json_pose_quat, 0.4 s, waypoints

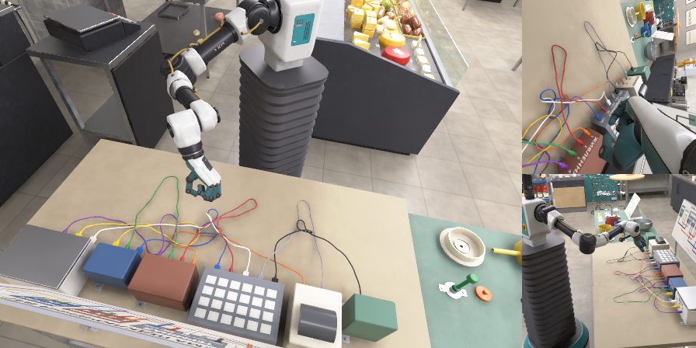R 461 -580 225, 23 -49 -84, 62 74 -26, 8, tips 18 31 106, 18 63 108, 7 44 74, -10 40 66, -21 39 60. Base. Camera 952 -692 910, -55 36 -75, 47 88 7
{"arm": {"position": [0.461, -0.580, 0.225], "rotation": [0.191, 0.299, 0.912, -0.205], "gripper": 0.008, "thumb": [0.018, 0.031, 0.106], "index": [0.018, 0.063, 0.108], "middle": [0.007, 0.044, 0.074], "ring": [-0.010, 0.040, 0.066], "little": [-0.021, 0.039, 0.060]}, "base": [0.000, 0.000, 0.000]}

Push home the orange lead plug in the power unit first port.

{"arm": {"position": [0.461, -0.579, 0.223], "rotation": [0.191, 0.299, 0.912, -0.204], "thumb": [0.018, 0.030, 0.107], "index": [0.017, 0.063, 0.108], "middle": [0.007, 0.044, 0.073]}}
